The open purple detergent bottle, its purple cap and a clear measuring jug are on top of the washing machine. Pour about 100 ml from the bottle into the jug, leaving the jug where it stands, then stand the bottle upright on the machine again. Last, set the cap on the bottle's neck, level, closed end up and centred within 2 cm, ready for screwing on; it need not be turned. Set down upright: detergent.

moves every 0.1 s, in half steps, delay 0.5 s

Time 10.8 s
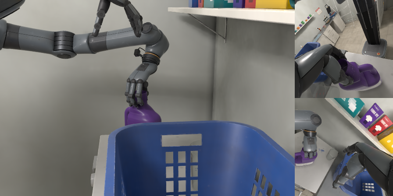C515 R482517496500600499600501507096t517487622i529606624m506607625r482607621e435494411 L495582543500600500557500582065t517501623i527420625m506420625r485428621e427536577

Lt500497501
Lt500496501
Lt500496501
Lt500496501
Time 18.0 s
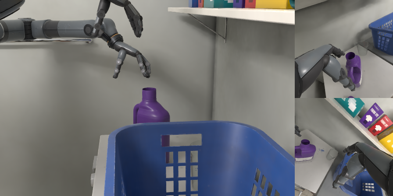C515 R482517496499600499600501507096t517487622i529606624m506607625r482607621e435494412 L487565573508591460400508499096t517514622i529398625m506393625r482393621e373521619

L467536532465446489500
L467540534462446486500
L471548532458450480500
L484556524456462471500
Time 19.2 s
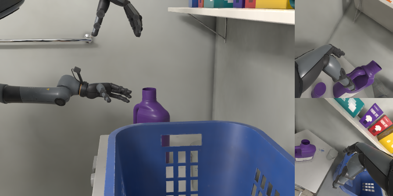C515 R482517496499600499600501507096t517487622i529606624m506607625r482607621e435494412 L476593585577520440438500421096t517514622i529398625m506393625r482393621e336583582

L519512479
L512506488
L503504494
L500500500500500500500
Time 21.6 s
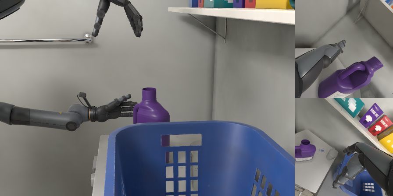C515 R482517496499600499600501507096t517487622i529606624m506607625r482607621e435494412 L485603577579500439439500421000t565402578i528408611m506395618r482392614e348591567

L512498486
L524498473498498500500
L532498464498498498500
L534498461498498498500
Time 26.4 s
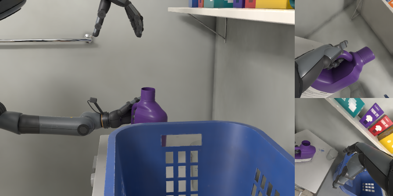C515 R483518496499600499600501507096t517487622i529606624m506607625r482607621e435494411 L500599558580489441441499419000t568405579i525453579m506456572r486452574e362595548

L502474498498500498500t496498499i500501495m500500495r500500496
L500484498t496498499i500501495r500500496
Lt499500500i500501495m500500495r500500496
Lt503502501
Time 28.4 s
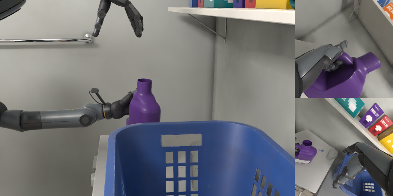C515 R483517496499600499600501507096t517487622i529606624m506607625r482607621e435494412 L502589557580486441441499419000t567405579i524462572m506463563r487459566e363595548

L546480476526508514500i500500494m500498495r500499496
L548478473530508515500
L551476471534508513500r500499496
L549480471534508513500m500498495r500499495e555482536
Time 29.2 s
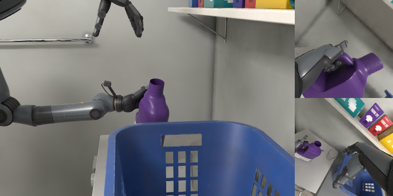C515 R483518496499600499600501507096t517487622i529606624m506607625r482607621e435494411 L516586550575512435434513426000t567405579i524463570m506464561r487461564e376592555

L545484470537506511500m500498495e561462527
L545484470539506512500i500500494e561458523
L544486472539506512500r500498495e562456521
L543486472539508510500e560452515
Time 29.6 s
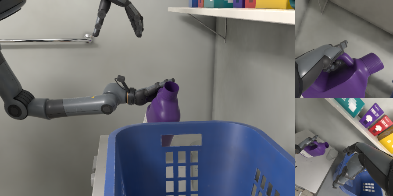C515 R483518496499600499600501507096t517487622i529606624m506607625r482607621e435494411 L527585544569534436428525435000t568405579i524463570m506464561r487462563e388587561

L542486474541506510500e560450507
L543486472541504510500r500498495e561448497
L540488474541502510500e558450488
L538488475539502510500e553450481
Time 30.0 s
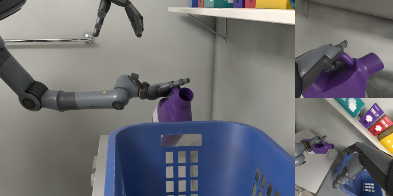C515 R483518496499600499600501507096t517487622i529606624m506607625r482607621e435494411 L538584537563554444423535447000t568405579i524464569m506464561r487462563e401579564

L531490478537500507500e546454476
L516494484533500507500r500498495e531468480
L505498491531500507500e520478489
L499500494525500506500e513484494
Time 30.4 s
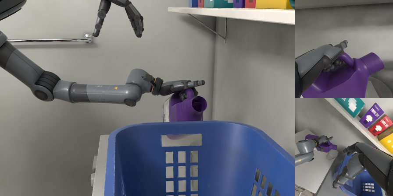C515 R483518496499600499600501507096t517487622i529606624m506607625r482607621e435494412 L548584532558570459419543460000t568405579i524464569m506465560r487462563e413570562

L497500495521500505500
L495500495519500507500
L497498495517498507500
L497494495
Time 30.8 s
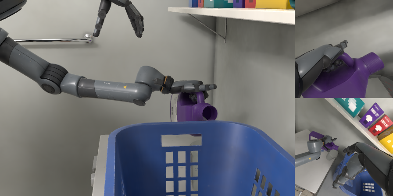C515 R483518496499600499600501507096t517487622i529606624m506607625r482607621e435494411 L553586529555579475417548471000t568405578i524464569m506465560r487462563e419564558

L494492497508500503500
L494492499508500503500
hold
hold
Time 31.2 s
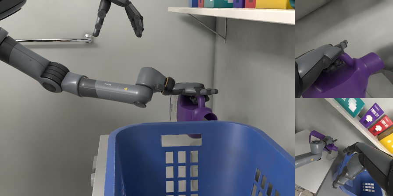C515 R483518496499600499600501507096t517487622i529606624m506607625r482607621e435494412 L553587529553583483416549475000t568405578i524464569m506465560r487462563e421562556

L496490497510500503500
L497492495514498502500
L499494494516498502500
L499496494516498502500
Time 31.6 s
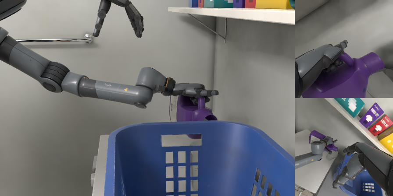C515 R483518496499600499600501507096t517487622i529606624m506607625r482607621e435494411 L553588529553583485416549476000t568405578i524464569m506465560r487462563e421562556

L497492495516496500500
L497494495516496500500
L497494495516498502500
L497492495514498502500
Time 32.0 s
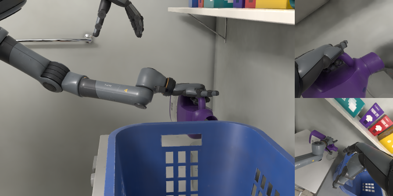C515 R483518496499600499600501507096t517487622i529606624m506607625r482607621e435494411 L553588529554584489417551478000t568405578i524464569m506465560r487463563e421562555

L496492497
Lr500498495
hold
hold
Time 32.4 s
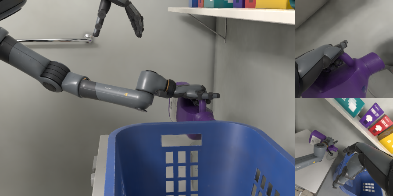C515 R483518496499600499600501507096t517487622i529606624m506607625r482607621e435494411 L554589528555584497418553480000t568405578i524464569m506465560r487463563e422561553

hold
hold
Lr500498495
hold
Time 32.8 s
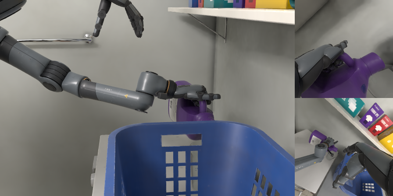C515 R483518496499600499600501507096t517487622i529606624m506607625r482607621e435494411 L554589528555583499418554480000t568405578i524464569m506465560r487463562e422561553

hold
Li500499494
Lr500498495
hold
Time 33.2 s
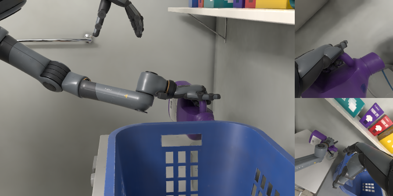C515 R483518496499600499600501507096t517487622i529606624m506607625r482607621e435494411 L554589528555583499418554480000t568405578i524464568m506465560r487463562e422561553

hold
L496490497505500505500
L496490497507500505500
Lr500498495
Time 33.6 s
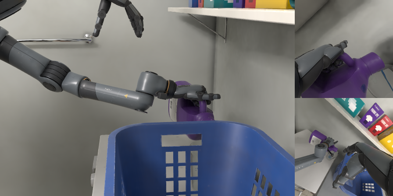C515 R483518496499600499600501507096t517487622i529606624m506607625r482607621e435494411 L554589528555583499418554481000t568405578i524464568m506465560r487464561e422561553

hold
hold
hold
Lr500497495
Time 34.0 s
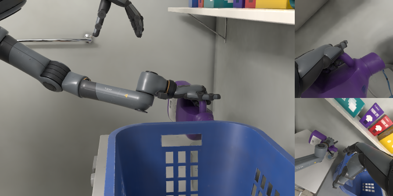C515 R483518496499600499600501507096t517487622i529606624m506607625r482607621e435494411 L554589528555584499418554481000t568405578i524464568m506465560r487464561e422560552

hold
hold
hold
hold
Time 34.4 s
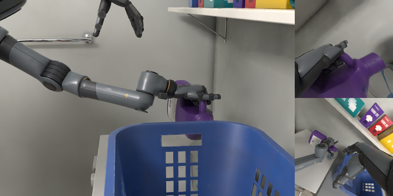C515 R483518496499600499600501507096t517487622i529606624m506607625r482607621e435494411 L554589528555584500418554481000t568405578i524464568m506465560r487464561e422560552

hold
hold
Lr500497495
hold
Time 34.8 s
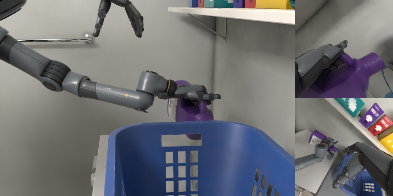C515 R483518496499600499600501507096t517487622i529606624m506607625r482607621e435494411 L554589528555584500418554481000t568405578i524464568m506465559r487464560e422560552

hold
hold
L496490497
hold
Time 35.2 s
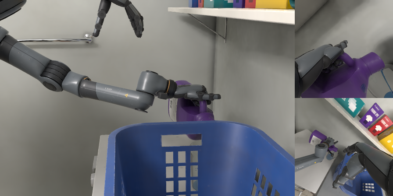C515 R483518496499600499600501507096t517487622i529606624m506607625r482607621e435494411 L554589528555584500418554481000t567405578i524464568m506465559r487465560e422560552

hold
hold
hold
L494492499506500503500r500497495
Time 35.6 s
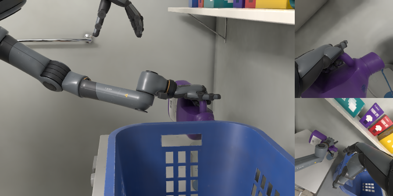C515 R483518496499600499600501507096t517487622i529606624m506607625r482607621e435494411 L554589528555584500418554481000t568405578i524464568m506465559r487465559e422560552

L494492499
hold
hold
hold
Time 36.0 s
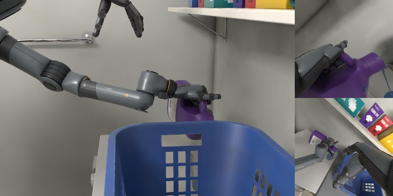C515 R483518496499600499600501507096t517487622i529606624m506607625r482607621e435494411 L554589528555584499418554481000t568405578i524464568m506465560r487465560e423560552

Li500499494
hold
hold
hold
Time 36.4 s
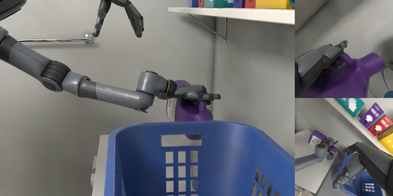C515 R483518496499600499600501507096t517487622i529606624m506607625r482607621e435494411 L554589528555584500418554481000t568405578i524464568m506465560r487465559e422560552

hold
hold
Lr500497495
hold
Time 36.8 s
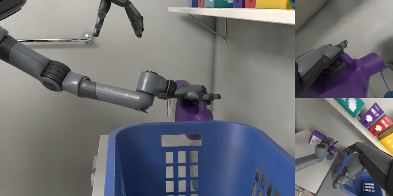C515 R483518496499600499600501507096t517487622i529606624m506607625r482607621e435494411 L554589528555584500418554481000t568405578i524464568m506465559r487465559e422560552

L496490497
hold
hold
hold
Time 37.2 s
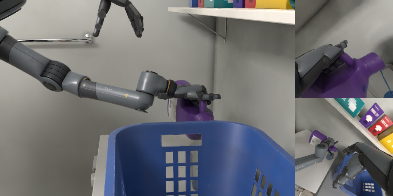C515 R483518496499600499600501507096t517487622i529606624m506607625r482607621e435494411 L554589528555584500418554481000t567405578i524464568m506466559r487465559e422560552

hold
hold
hold
hold
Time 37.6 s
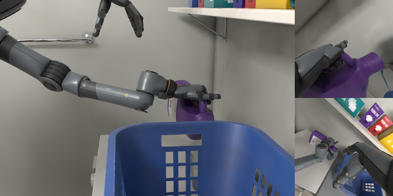C515 R483518496499600499600501507096t517487622i529606624m506607625r482607621e435494411 L554589528555584500418554481000t567405578i524464568m506466559r487465558e422560552

hold
hold
L496492499
hold
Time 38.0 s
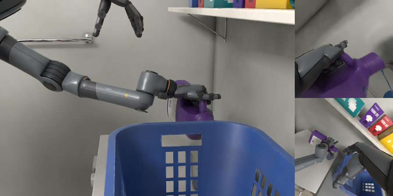C515 R483518496499600499600501507096t517487622i529606624m506607625r482607621e435494411 L554589528555584500418554481000t568405578i524464568m506466559r487465558e422560552

hold
hold
L496492497507500505500r500497495
hold
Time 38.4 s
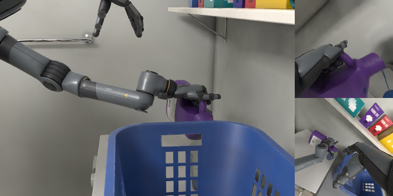C515 R483518496499600499600501507096t517487622i529606624m506607625r482607621e435494411 L554589528555584500418554481000t568405578i524464568m506466559r487465559e422560552

L496492497506500503500
hold
hold
hold
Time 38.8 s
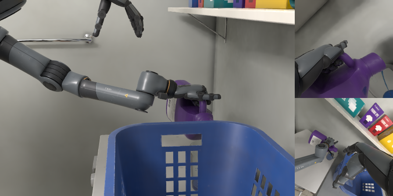C515 R483518496499600499600501507096t517487622i529606624m506607625r482607621e435494411 L554589528554584500418553482000t568405578i524464568m506466559r487465558e423560552

L496490499
hold
hold
Lr500497495
